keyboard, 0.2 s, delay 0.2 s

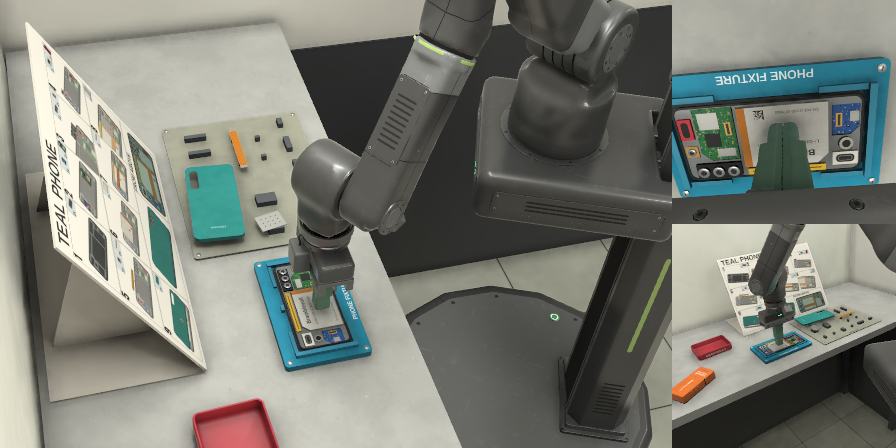R 42 1030 888, 0 100 0, 28 0 -96, 0. Camera 1060, 4 71 71, 100 -6 0

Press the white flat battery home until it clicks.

> a3 f2 s1
